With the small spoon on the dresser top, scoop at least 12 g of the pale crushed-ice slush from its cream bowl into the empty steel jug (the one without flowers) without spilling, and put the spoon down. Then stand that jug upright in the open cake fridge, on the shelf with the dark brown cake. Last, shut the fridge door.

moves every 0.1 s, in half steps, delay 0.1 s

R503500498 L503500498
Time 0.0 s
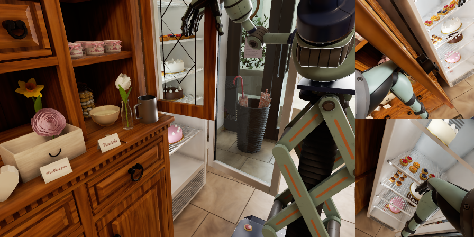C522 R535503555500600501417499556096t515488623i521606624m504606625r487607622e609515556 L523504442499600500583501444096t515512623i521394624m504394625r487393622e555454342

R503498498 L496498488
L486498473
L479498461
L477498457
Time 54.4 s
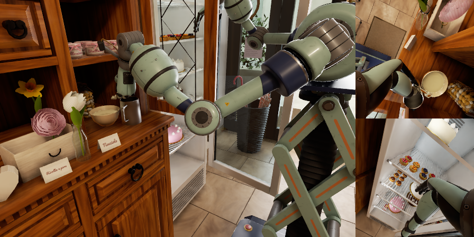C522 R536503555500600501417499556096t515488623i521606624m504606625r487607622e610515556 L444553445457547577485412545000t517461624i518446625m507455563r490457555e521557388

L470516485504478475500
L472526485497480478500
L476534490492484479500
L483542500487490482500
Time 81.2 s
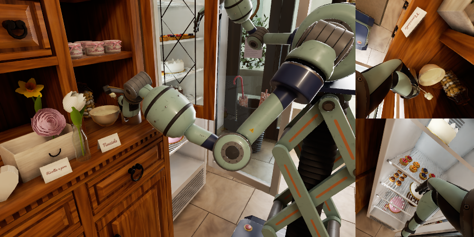C522 R536503555500600501417499556096t515488623i521606624m504606625r487607622e610515556 L447561445448497586493401492000t516459624i517445626m507455562r490457555e538575372

L550498504500514500500e504500495
L545498505499510498500t501488496i502515494
L535498504
L524498503
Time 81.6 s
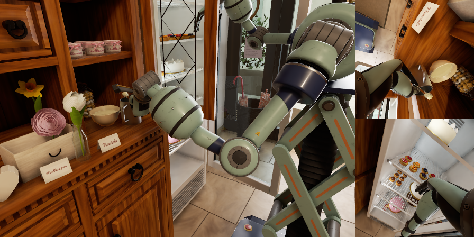C522 R536503555500600501417499556096t515488623i521606624m504606625r487607622e610515556 L457561446456498590492401494000t516460624i517445626m507455562r490457555e541576368

L513498501
hold
L503498498
hold
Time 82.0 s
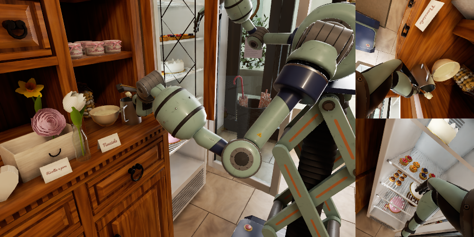C522 R536503555500600501417499556096t515488623i521606624m504606625r487607622e610515556 L459561447456498590491401494000t516460624i517445625m507455562r490457555e542577368

L503496498497500500500
L502490499488502501500
L500484497480504502500
L499480498471504504500
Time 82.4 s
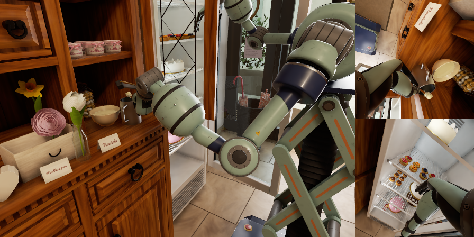C522 R536503555500600501417499556096t515488623i521606624m504606625r487607622e610515556 L459560447457503590492400500000t516460624i517445625m507455562r490457555e541576367

L500476500466504504500
L500474500463504504500
L501474502463506504500t502486495i501513495
L501476504463506504500
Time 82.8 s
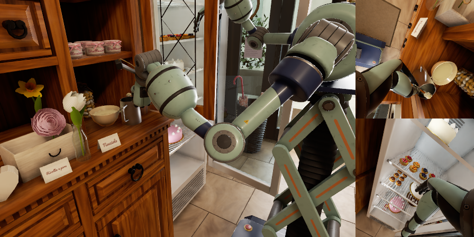C522 R536503555500600501417499556096t515488623i521606624m504606625r487607622e610515556 L458556447460525588495403526000t516460624i517445625m507455562r490457555e532567368

L502476506463504504500
L501478509466506504500
L501480509469508508500
L501486504473514514500
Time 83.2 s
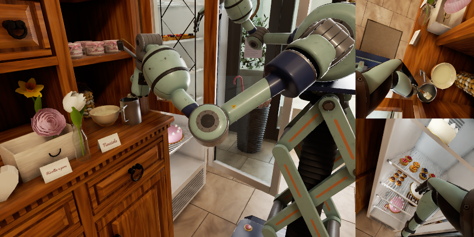C522 R536503555500600501417499556096t515488623i521606624m504606625r487607622e610515556 L458553449462547580500414551000t516460624i516445625m507455562r490457555e523557372

L501490502477518519500
L500494500479520522500
L498494501481520521500
L498494501481520521500
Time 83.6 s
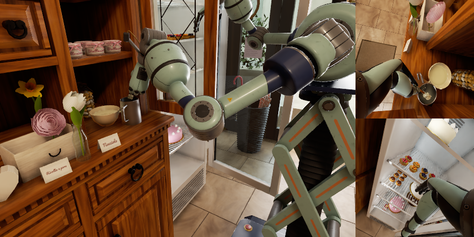C522 R536503555500600501417499556096t515488623i521606624m504606625r487607622e610515556 L458551449465556575520426564000t516460624i516445625m507455562r490457555e520552373

L501494502479522522500
L501494502479522522500
L501494502481520521500
L502494503481520521500
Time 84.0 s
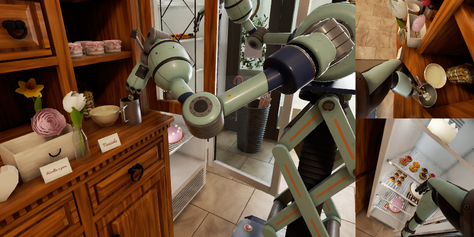C522 R536503555500600501417499556096t515488623i521606624m504606625r487607622e610515556 L457551450467562571542442570000t516460624i516445625m507455562r490457555e519549371

L502494503481520521500e493488505
L501494502484518519500
L503494500486514515500
L504498499493508507500
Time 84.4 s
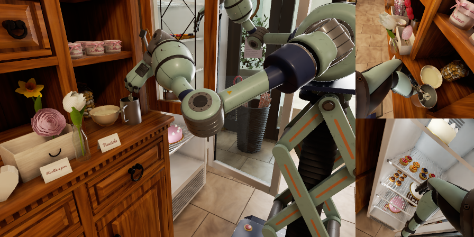C522 R536503555500600501417499556096t515488623i521606624m504606625r487607622e610515556 L457550451467567567559459570000t516460624i516445625m507455562r490457555e519546369

hold
hold
L502498499500500500500
hold
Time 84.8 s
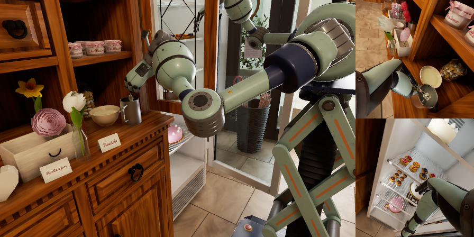C522 R536503555500600501417499556096t515488623i521606624m504606625r487607622e610515556 L457550451467567566562462569000t516460624i516445625m507455562r490457555e519546368

L503498498
hold
hold
hold
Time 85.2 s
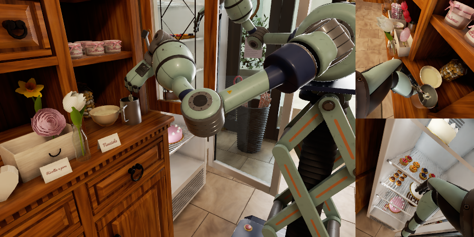C522 R536503555500600501417499556096t515488623i521606624m504606625r487607622e610515556 L457550451467568566562462569000t516460624i516445625m507455562r490457555e519546368

hold
hold
hold
hold
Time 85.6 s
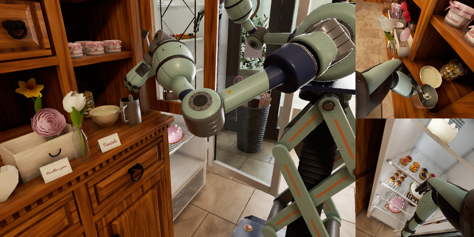C522 R536503555500600501417499556096t515488623i521606624m504606625r487607622e610515556 L457550451467568566562462569000t516460624i516445625m507455562r490457555e519546368

hold
L502500496507496495500
L500502493515490490500
L500504490520486483500
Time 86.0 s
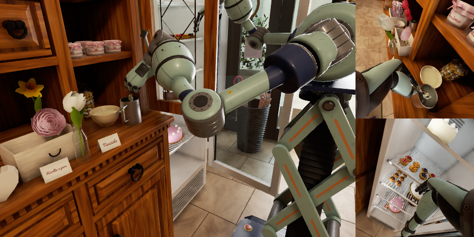C522 R536503555500600501417499556096t515488623i521606624m504606625r487607622e610515556 L457550451468566568559458569000t516460624i516445625m507455562r490457555e519546368

L499502488523484481500
L500504490523482481500
L500506490525482480500
L500506490525482480500e500510514
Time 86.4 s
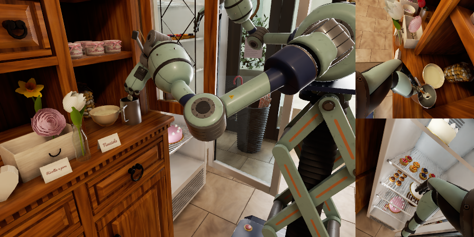C522 R536503555500600501417499556096t515488623i521606624m504606625r487607622e610515556 L456551449468558574543439567000t516460624i516445625m507455562r490457555e520549368

L503506490523482481500
L503504490523482481500
L504506492525482480500
L504506495525482480500
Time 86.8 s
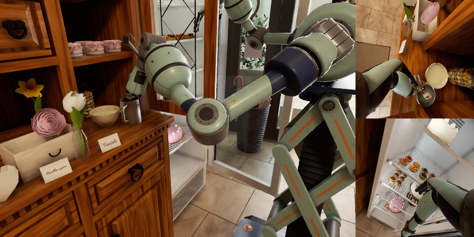C522 R536503555500600501417499556096t515488623i521606624m504606625r487607622e610515556 L456552448465549580524422558000t516460624i516445625m507455562r490457555e522552367

L504506495525482480500
L505504494525482480500
L504506495523482481500
L491506494522482479500
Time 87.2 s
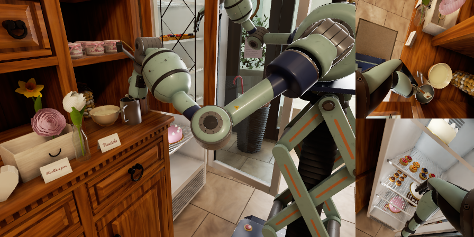C522 R536503555500600501417499556096t515488623i521606624m504606625r487607622e610515557 L456553447461539583504410544000t516460624i516445625m507455562r490457555e524556368

L477504492522482479500
L457502489521482478500
L444502486518482477500
L445504485504482478500t501487495i503514494
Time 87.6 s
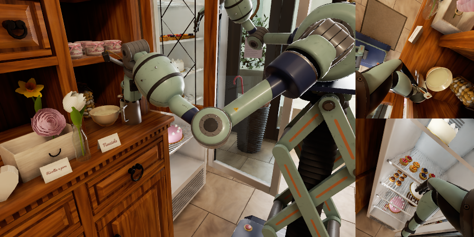C522 R536503555500600501417499556096t515488623i521606624m504606625r487607622e610515557 L448554445456533583483406528000t516460624i516445625m507455562r490457555e524558372

L455504485490484480500
L464502487480488480500
L471508487474490481500
L479522495474492484500
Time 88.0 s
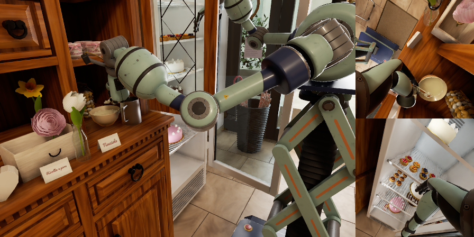C522 R536503555500600501417499556096t515488623i521606624m504606625r487607622e610515556 L438556443454547575465413533000t515460624i518446625m507455562r490457555e518550380

L486540505475496486500
L492546513482498488500
L493542515490498493500
L496534515495500496500
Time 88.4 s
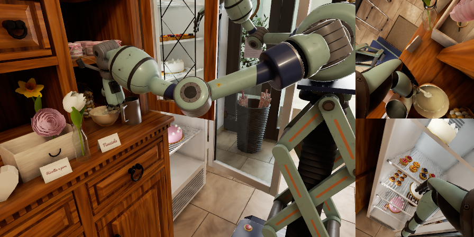C522 R536503555500600501417499556096t515488623i521606624m504606625r487607622e610515557 L434566444458563565455423545000t515460624i518446625m507455562r490457555e514543389

L498524511t503486495i501512495
L502514503503498505500
L506504498511498509500
L508498494520500515500
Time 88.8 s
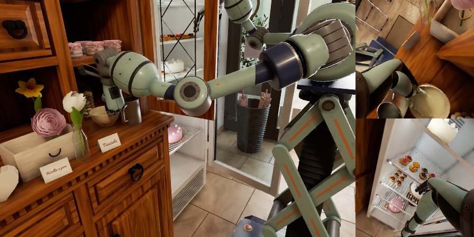C522 R536503555500600501417499556096t515488623i521606624m504606625r487607622e610515556 L433571446457562565456422545000t515460624i518446625m507455562r490457555e514543392

L509498491527500520500e515534470
L510500493530500521500
L510498493531500522500
L510494493531502522500
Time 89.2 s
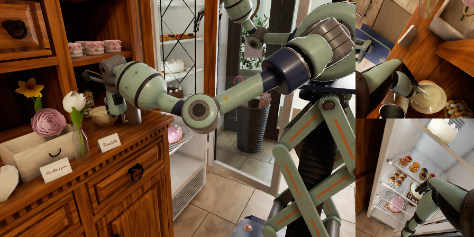C522 R536503555500600501417499556096t515488623i521606624m504606625r487607622e610515556 L433570446450542575468410529000t515460624i518446625m507455562r490457555e519552382

L510488490530502521500
L511484487526500516500
L509482489521500512500
L506484491513500508500
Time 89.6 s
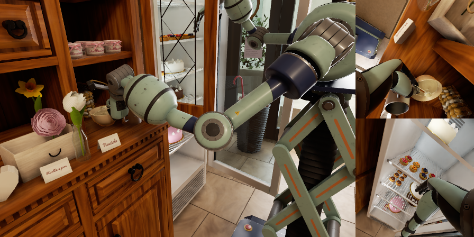C522 R536503555500600501417499556096t515488623i521606624m504606625r487607622e610515557 L435567444446519582481402510000t515460624i518446625m507455562r490457555e526562374

L505486497t504486495
L503488498
L505488497
L508490497501500502500
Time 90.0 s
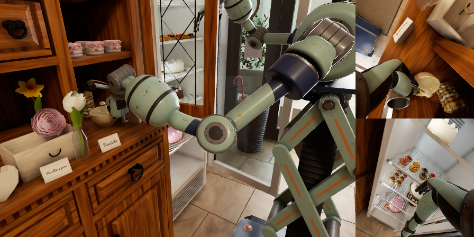C522 R536503555500600501417499556096t515488623i521606624m504606625r487607622e610515557 L435564443445514582483402506000t516460624i518446625m507455562r490457555e528563372

L510492497505500504500
L515494497513500508500
L519496499517500510500
L517500500514500510500
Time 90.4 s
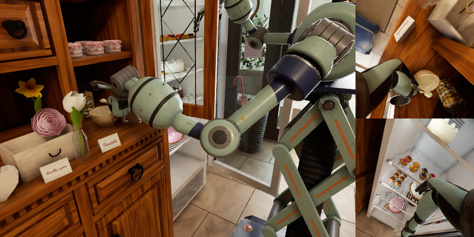C522 R536503555500600501417499556096t515488623i521606624m504606625r487607622e610515557 L437562443445507583487401500000t516460624i518446625m507455562r490457555e530565371

L513498501511500509500
hold
hold
L503498498
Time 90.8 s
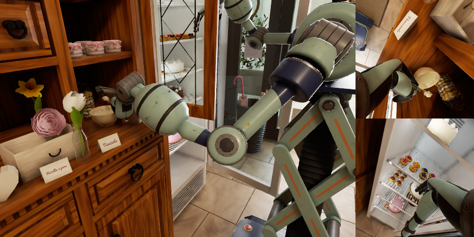C522 R536503555500600501417499556096t515488623i521606624m504606625r487607622e610515557 L439562444445499583492400494000t516460624i518446625m507455562r490457555e534569369

hold
hold
hold
hold
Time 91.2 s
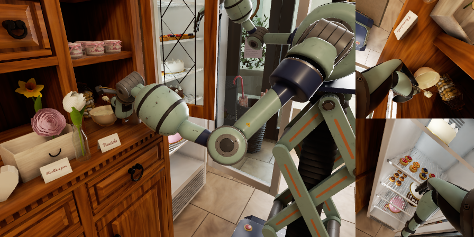C522 R536503555500600501417499556096t515488623i521606624m504606625r487607622e610515557 L439562444445499583492400494000t516460624i518446625m507455562r490457555e534569369

L510498500
L517498500502500499500
L530496501502504499500
L543496501502510499500
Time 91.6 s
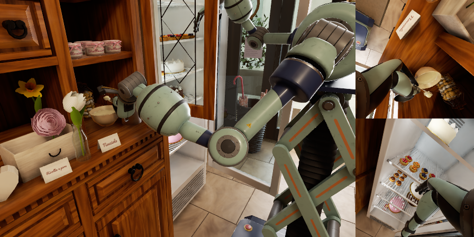C522 R536503555500600501417499556096t515488623i521606624m504606625r487607622e610515556 L441562444445499584492401493000t516460624i518446625m507455562r490457555e534570369

L551496503500514500500e503502493
L554498503500516500500
L551498503500514500500
L544498503500510500500
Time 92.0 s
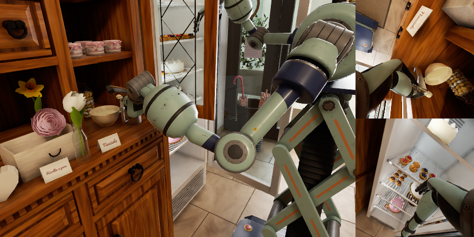C522 R536503555500600501417499556096t515488623i521606624m504606625r487607622e610515556 L452562445454499589491401494000t516460624i518446625m507455562r490457555e538572364

L535498504499504498500
L524496503
L514498500
L506498498500502500500
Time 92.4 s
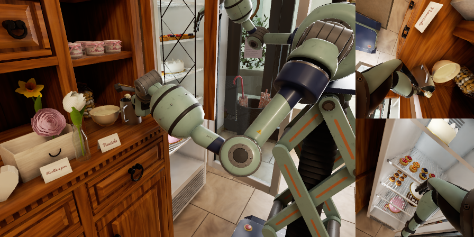C522 R536503555500600501417499556096t515488623i521606624m504606625r487607622e610515556 L458562446456500590490401496000t516460624i518446625m507455562r490457555e540573362

hold
hold
hold
hold
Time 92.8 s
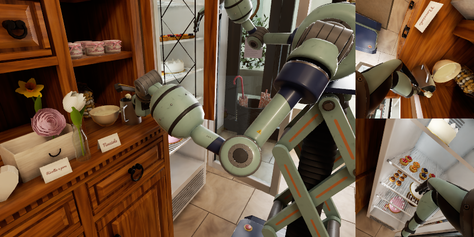C522 R536503555500600501417499556096t515488623i521606624m504606625r487607622e610515556 L458562446457501590490401496000t516460624i518446625m507455562r490457555e540573362

hold
hold
L503492498488500501500t504485494
L500484497478502503500
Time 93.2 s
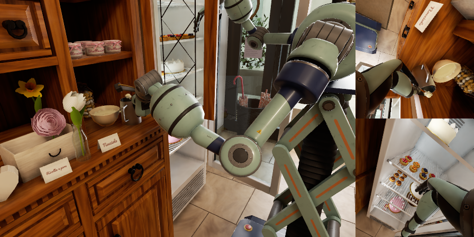C522 R536503555500600501417499556096t515488623i521606624m504606625r487607622e610515556 L458562446457502590490401497000t516460624i518446625m507455562r490457555e540573362

L499478498471504504500
L500476500465504503500
L500474500463504504500
L501474502465504506500
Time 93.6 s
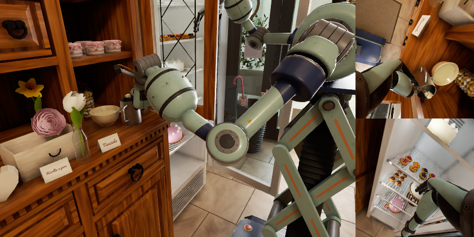C522 R536503555500600501417499556096t515488623i521606624m504606625r487607622e610515556 L458558447459522589493402521000t518460624i518445625m507455562r490457555e532565362

L501474504463504504500t502487495i501513495
L502476506463504504500
L501478509465506506500
L501480509469508508500
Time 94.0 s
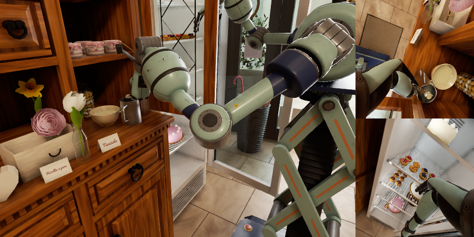C522 R536503555500600501417499556096t515488623i521606624m504606625r487607622e610515556 L458554448461544581498412547000t518460624i517445625m507455562r490457555e524555367

L502484506473512514500
L501492502477516519500
L500494500479520522500
L498494501481520521500
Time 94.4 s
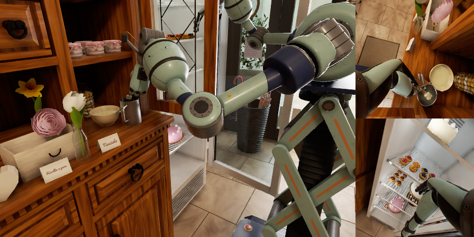C522 R536503555500600501417499556096t515488623i521606624m504606625r487607622e610515556 L457552449463556574513424564000t518460624i517445625m507455562r490457555e519549371

L498494501481520521500
L501492502479520522500
L501492502479520522500
L501494502479520522500
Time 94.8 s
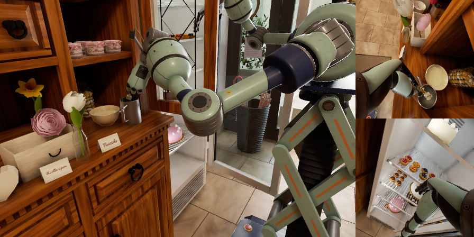C522 R536503555500600501417499556096t515488623i521606624m504606625r487607622e610515556 L457551450464561570535439571000t518460624i517445625m507455562r490457555e519547370

L502494503481522521500t501487495
L502494503481520521500e493488507
L502494503484518519500
L504496502487514517500
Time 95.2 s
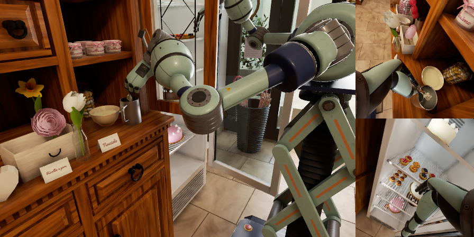C522 R536503555500600501417499556096t515488623i521606624m504606625r487607622e610515556 L457550451464566566555457572000t517460624i517445625m507455562r490457555e518544368

L503496500493508510500
L503498498
hold
hold
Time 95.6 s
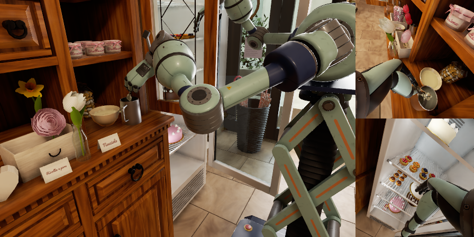C522 R536503555500600501417499556096t515488623i521606624m504606625r487607622e610515556 L457550451464567565561464571000t517460624i517445625m507455562r490457555e518543367

hold
hold
hold
hold
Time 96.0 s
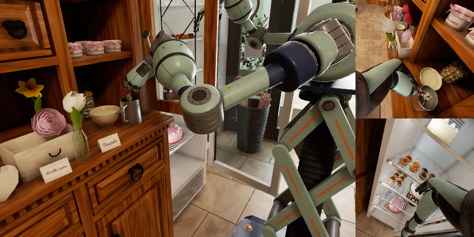C522 R536503555500600501417499556096t515488623i521606624m504606625r487607622e610515556 L457550451464567565561464571000t517460624i517445625m507455562r490457555e518543366

hold
hold
hold
L502500496505496494500
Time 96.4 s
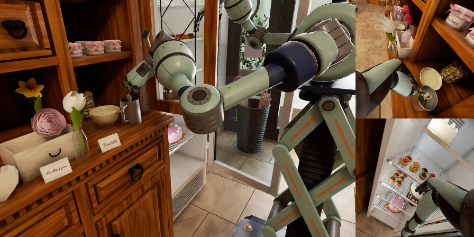C522 R536503555500600501417499556096t515488623i521606624m504606625r487607622e610515556 L457550451464567565561464571000t517460624i517445625m507455562r490457555e518543366

L500500493513490488500t500487495
L500502490520486483500
L500504490523484481500
L500506490525484480500
